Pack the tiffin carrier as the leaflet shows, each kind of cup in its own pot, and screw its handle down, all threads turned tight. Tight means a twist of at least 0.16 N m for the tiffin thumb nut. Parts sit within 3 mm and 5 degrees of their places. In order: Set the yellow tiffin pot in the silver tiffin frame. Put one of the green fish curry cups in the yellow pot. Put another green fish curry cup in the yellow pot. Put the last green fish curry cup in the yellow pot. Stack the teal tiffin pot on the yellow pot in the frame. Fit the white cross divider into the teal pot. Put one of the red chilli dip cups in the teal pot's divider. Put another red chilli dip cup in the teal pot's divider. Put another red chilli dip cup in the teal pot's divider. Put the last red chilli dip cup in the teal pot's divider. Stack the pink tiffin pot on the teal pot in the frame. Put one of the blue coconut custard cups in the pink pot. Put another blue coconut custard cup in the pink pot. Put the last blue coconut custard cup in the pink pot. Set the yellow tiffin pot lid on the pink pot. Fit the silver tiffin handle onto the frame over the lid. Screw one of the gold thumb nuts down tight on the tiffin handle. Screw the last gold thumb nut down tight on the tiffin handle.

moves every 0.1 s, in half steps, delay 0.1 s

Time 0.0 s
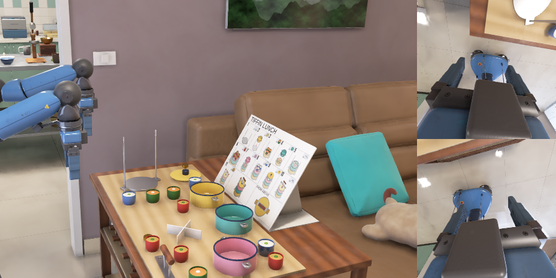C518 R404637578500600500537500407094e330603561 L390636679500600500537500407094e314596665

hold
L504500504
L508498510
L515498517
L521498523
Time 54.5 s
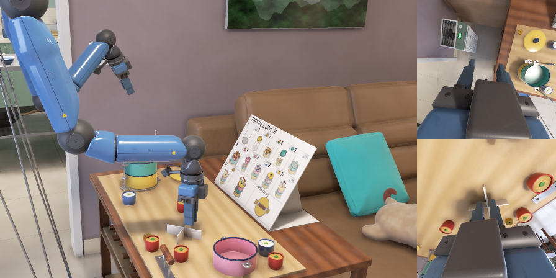C518 R492674572499600500468500405018e415601555 L424607727531590531541517411051e361602663

R500536500
R500530500
R500520500
R500512500
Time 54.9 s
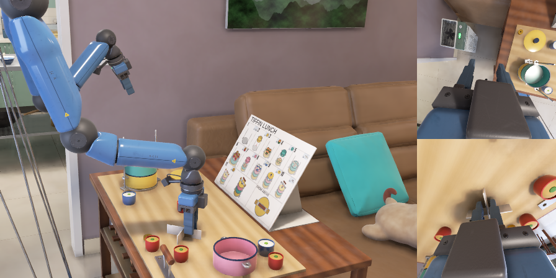C518 R492680572499600500468500405018e417600555 L424607727531590531541517411051e361602663

hold
hold
R500498500500500498482
hold
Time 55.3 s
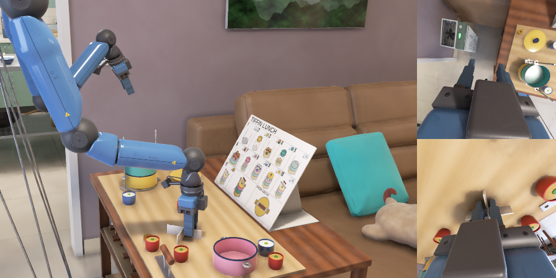C518 R492681572500600500468500405018e417600555 L424607727531590531541517411051e361602663

R500500500500500500500
hold
hold
hold
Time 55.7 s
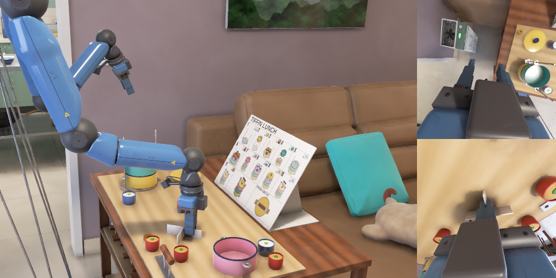C518 R492681572500600500468500405002e417600555 L424607727531590531541517411051e361602663

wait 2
R500488498
R498474500
R494456508500502500500
R488444520500504500500
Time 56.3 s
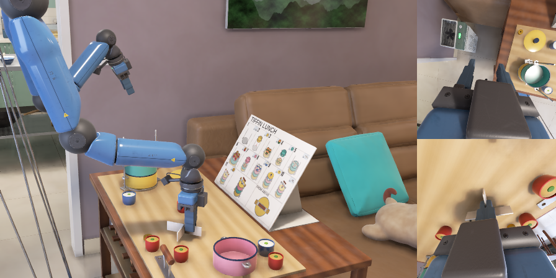C518 R492675572500600500468500405002e415601555 L424607727531590531541517411051e361602663

R477448542500510500500
R465460565500514502500
R458468579500518502500
R454474585500520500500
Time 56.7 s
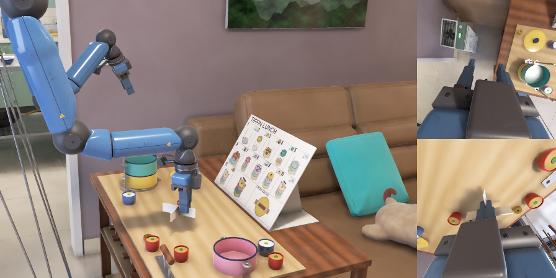C518 R483665587500600500456500410002e410602557 L424607727531590531541517411051e361602663

R452476589500520500500
R452474589502520502500
R452474589502520502500
R452474589502520500500
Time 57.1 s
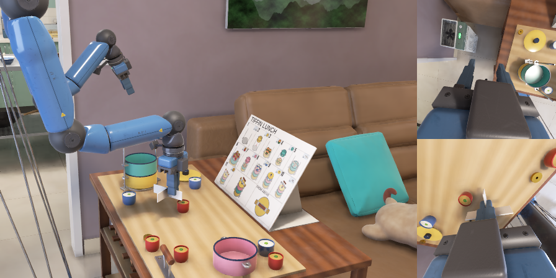C518 R474660604500600500445500417002e407602561 L424607727531590531541517411051e361602663

R452476589500520500500
R454474591500518502500
R454474591502518502500
R452476589502520500500
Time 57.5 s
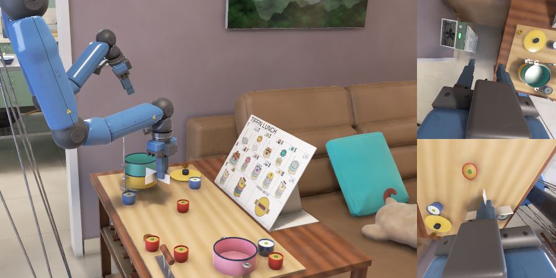C518 R464655624500600500433500425002e408601567 L424607727531590531541517411051e361602663

R452480589500516500500
R456482591500512502500
R458488595502508502500
R460496595
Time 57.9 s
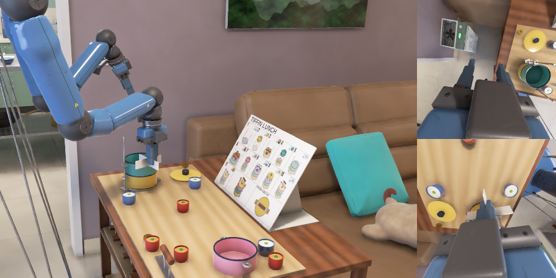C518 R454651644500600500426500433002e410597578 L424607727531590531541517411051e361602663

R462498591
R466498583
R475498561
R485498538
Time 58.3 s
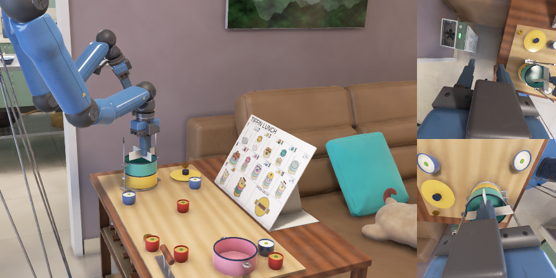C518 R447651662500600500426500433002e411592590 L424607727531590531541517411051e361602663

R492498518
hold
R500500500
hold
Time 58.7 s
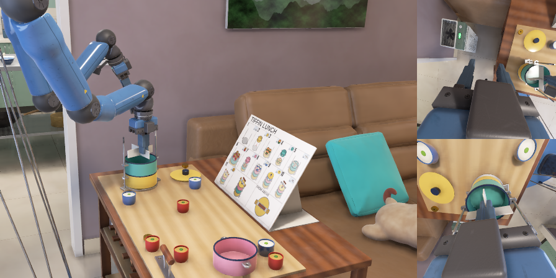C518 R446651664500600500426500433002e411591592 L424607727531590531541517411051e361602663

hold
hold
R500506500
R500514500
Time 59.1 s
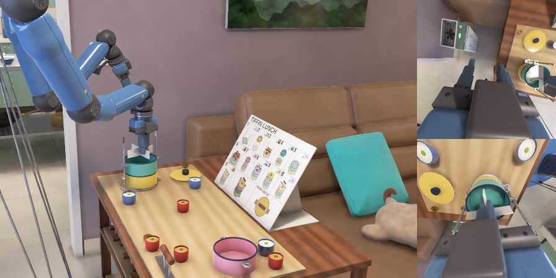C518 R446652664500600500426500433002e411591592 L424607727531590531541517411051e361602663

R500526500
R500536500
R500540500
R500540500
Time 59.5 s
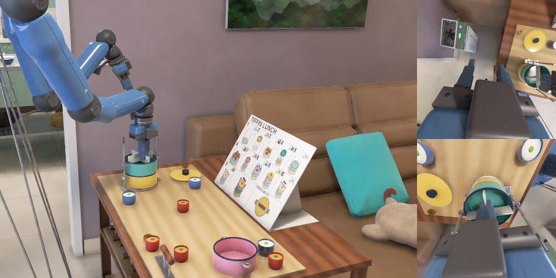C518 R446660664500600500426500433002e411590593 L424607727531590531541517411051e361602663

R500534500
R500526500
R500516500
R500508500500500498516
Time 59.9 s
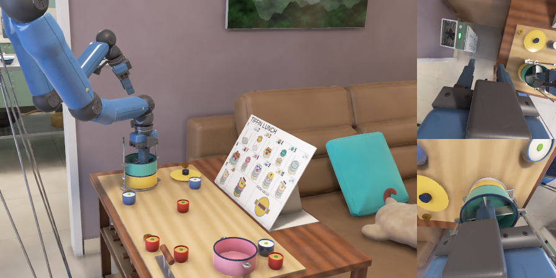C518 R446665664500600500426500433002e412589594 L424607727531590531541517411051e361602663

hold
hold
hold
hold
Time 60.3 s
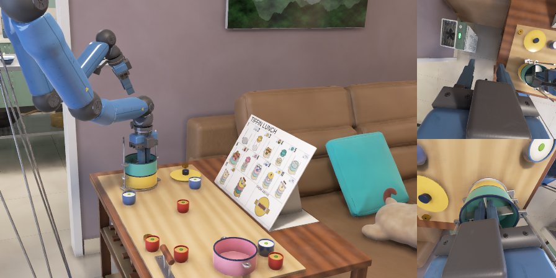C518 R446666664500600500426500433018e412589594 L424607727531590531541517411051e361602663

hold
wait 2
R498488498
R500476498
R500458500
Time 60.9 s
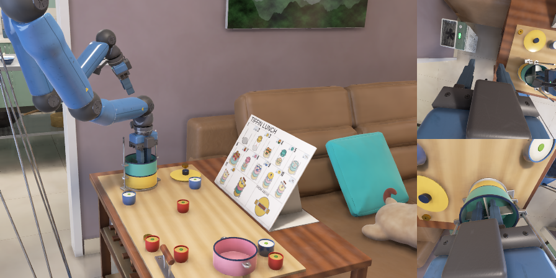C518 R446664664500600500426500433018e411590593 L424607727531590531541517411051e361602663

R504444496
R514442482500498500500
R527450463500494500500
R545460443498490502500
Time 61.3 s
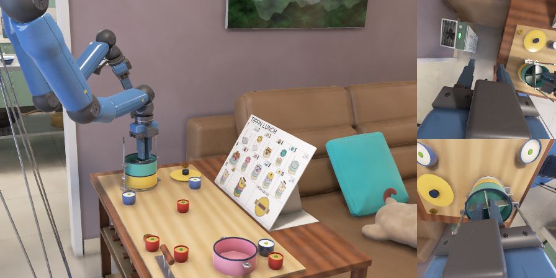C518 R449651661501600501428501431018e411592589 L424607727531590531541517410051e361602663

R556470427498486502536
R562476421500484500500
R564478419500484500500
R564478419498484500500
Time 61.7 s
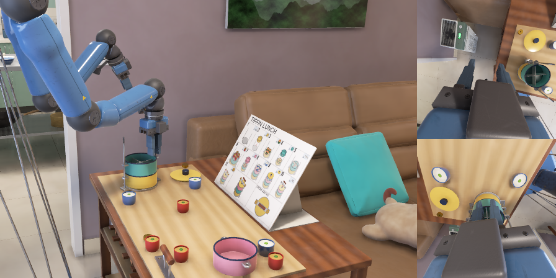C518 R462645644500600501436500423023e414595580 L424607727531590531541517410051e361602663

R562476419498484500500
R562476419500486500500
R564476419500486498500
R564476419498484498500
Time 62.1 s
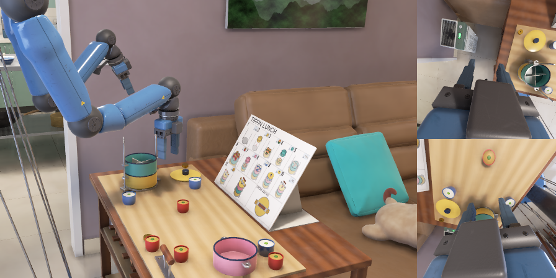C518 R474640628500600501444501417054e417597573 L424607727531590531541517410051e361602663

R562478419498484500500
R564476421498484500500
R564476421498486500500
R564476421500486500500
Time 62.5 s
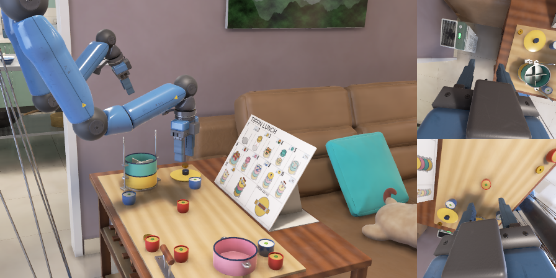C518 R490635608500600500456500410054e424596569 L424607727531590531541517411051e361602663

R562476419500484500500
R562476419498484498500
R564476419498486498500
R564476419500486500500
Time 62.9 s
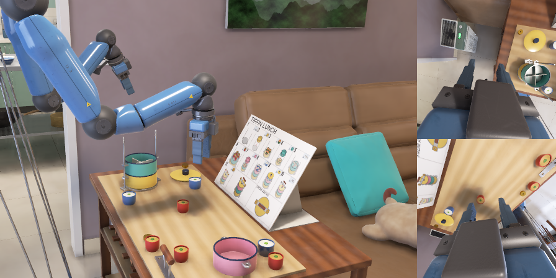C518 R502630593500600500465500406054e432593564 L424607727531590531541517411051e361602663

R562476419500484500500
R562476421498484500500
R564476421498484500500
R564474419500486498500
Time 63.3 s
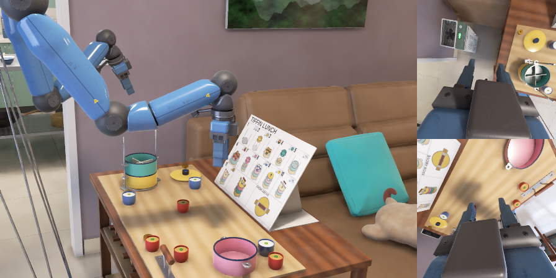C518 R516625575499600500477500403054e443587559 L424607727531590531541517411051e361602663

R562474419500486498500
R562476419500484500500
R562476419500484500500
R564476419498486498500
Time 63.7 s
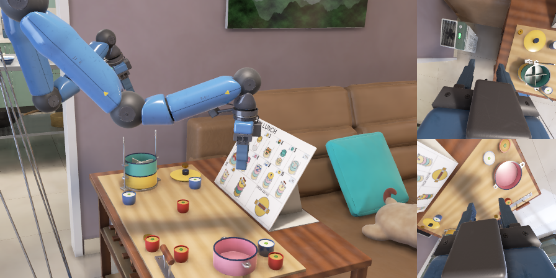C518 R532619555499600501490501401054e455577551 L424607727531590531541517411051e361602663

R562474421498486498500
R560476425500484498500
R555478431500486498500
R541482447500490500500
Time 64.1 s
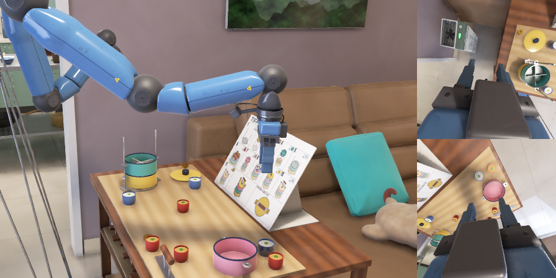C518 R545614538500600500501500400054e466563543 L424607727531590531541517411051e361602663

R527488467500494500500
R514494486
hold
hold
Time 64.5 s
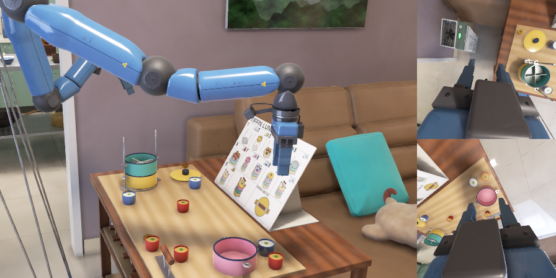C518 R549613533499600501504501400054e470556541 L424607727531590531541517411051e361602663

hold
hold
R498502498 L500502500
R498510498e498514500 L500508500e500510500
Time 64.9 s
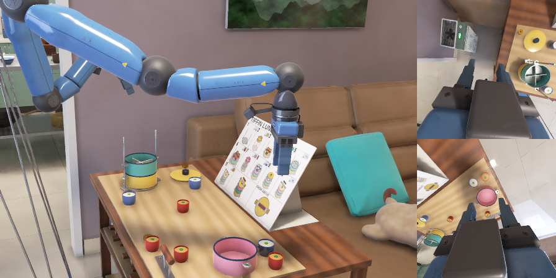C518 R549613534500600500504500400054e470556541 L424607727531590531541517411051e361602663

R500520500e498524500 L500520500e500522500
R500530502e500534502 L500530500e500532500
R500538502e500540502 L500538500e500538500
R500548500e500544500 L500546500e498542496
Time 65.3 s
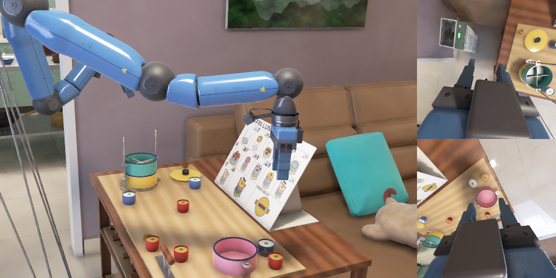C518 R549618534500600500504500400054e469563541 L424612727531590531541517411051e361608663

R500552500e500542500 L500552500e496544494
R500548500e500542500 L498550500e496542496
R500542500e500544500 L498542500e498542498
R500540500e498544500 L500538500e500542500
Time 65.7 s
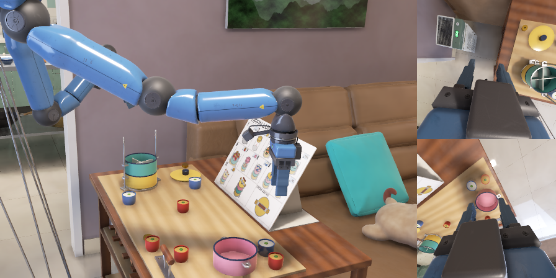C518 R549629534499600500504500400054e470572541 L424623727531590531541517411051e361618662

R500540500e500544500 L500540500e500542500
R500540500e500544500 L500542500e500542500
R500542500e500544500 L500542500e500542500
R500542498e500544500 L500542500e500542500
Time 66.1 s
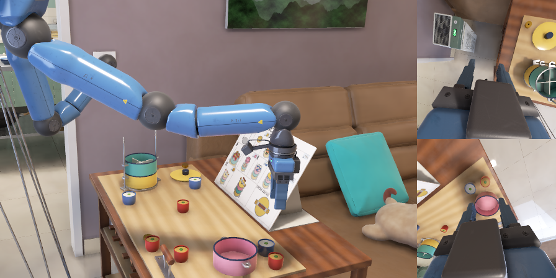C518 R549639534500600500504500400054e469582541 L424633727531590531541517411051e361627662

R500542498e500544500 L500542500e500542500
R500540500e500544500 L500542500e500542500
R500540500e500544502 L500540500e500542500
R500542500e500544502 L500542500e500542498
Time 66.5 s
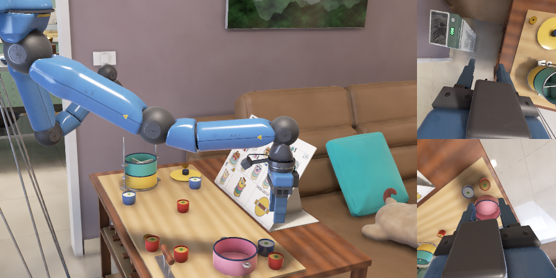C518 R549648533500600500504500400054e470591541 L424642727531590531541517411051e361637662

R500540500e500544500 L500540500e500542500
R500542500e500544500 L498542500e500542500
R500542500e500544500 L498540500e500542500
R500542500e498544500 L500542500e500542498
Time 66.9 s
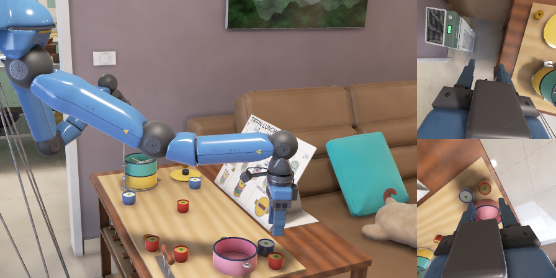C518 R549658533500600500504500400054e470601541 L424651727531590531541517411051e361646662

R500538500e498544500 L500538500e502542500
R500530500e500544500 L500532500e504540504
R500520500e500532500 L500520500e504530504
L500510498
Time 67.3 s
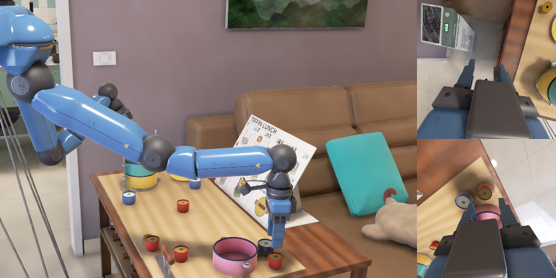C518 R549665533500600500504500400054e470609541 L424659727531590531541517411051e362655663

R498502500
L498500500
hold
R500500500
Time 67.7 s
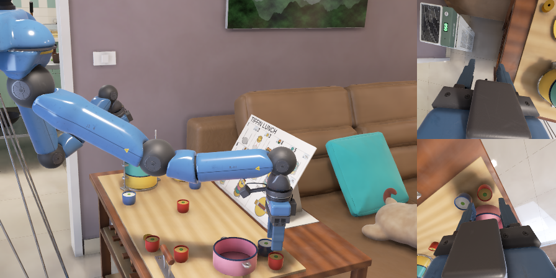C518 R549666533500600500504500400054e470609541 L424660727531590531541517411051e361655663

hold
R500506500
R498514502
R498524502
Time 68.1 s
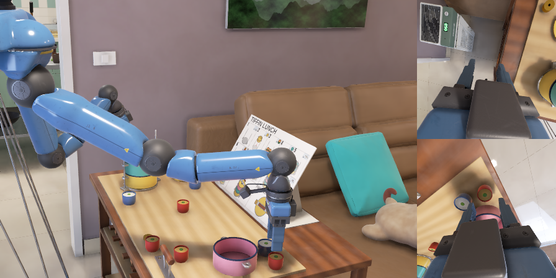C518 R549667534499600500504500400054e470610541 L424660727531590531541517411051e361655663

R500534504498500498500
R500538502
R498536502
R500524500
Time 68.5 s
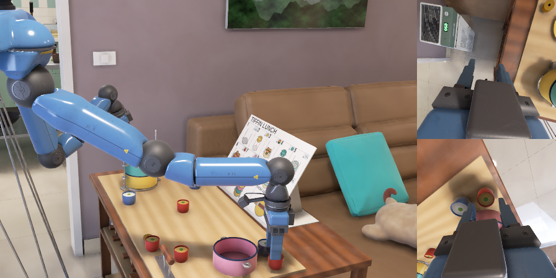C518 R549675534500600499504499400054e469610542 L424660727531590531541517411051e361655663

R500514500
R500506500
hold
hold
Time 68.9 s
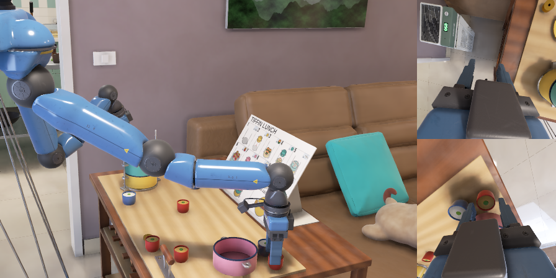C518 R549677534500600499504499400054e469610542 L424660727531590531541517411051e361655663

R500498500500500500478
hold
hold
hold
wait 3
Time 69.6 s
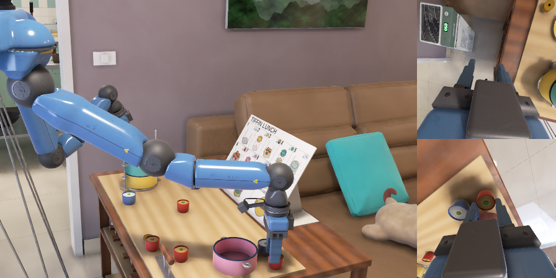C518 R549677534500600499504499400040e469610542 L424660727531590531541517411051e361655663

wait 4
R500492500e500492500 L500492500e500494500
R500482500e500482500 L500482500e500482500
R500470500e500470500 L500470500e500470498
R498460500e500462500 L498460500e500462500
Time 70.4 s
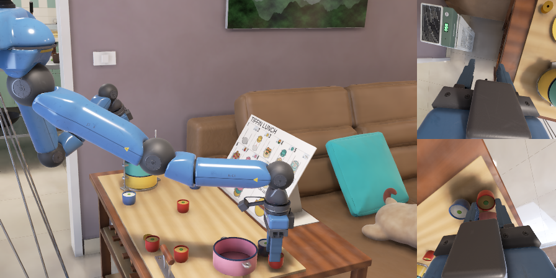C518 R549674534500600499504499400040e469606542 L424657727531590531541517411051e362651663

R498450500e498460500 L498450500e502458502
R498446500e498460500 L498446500e504456504
R500452500e500458500 L500452500e502458502
R500458500e500458500 L500458500e500460500
